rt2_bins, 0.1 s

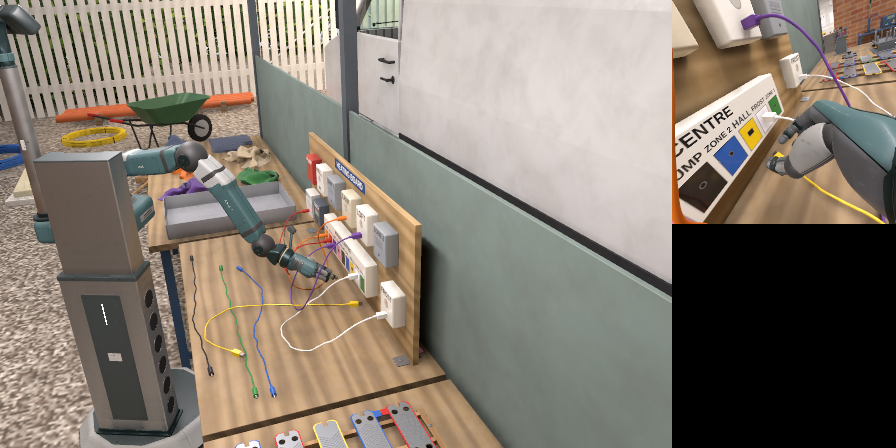R -78 -751 107, 40 -75 -52, -88 -47 0, 15, tips 15 26 125, 15 68 126, 6 43 74. Base. Camera -1619 -940 964, 91 10 -40, 9 -100 -4

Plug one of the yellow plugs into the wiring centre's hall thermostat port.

0 129 129 123 127 128 128 214 128 128 128 128 128 128 128 128 128 128 128 128
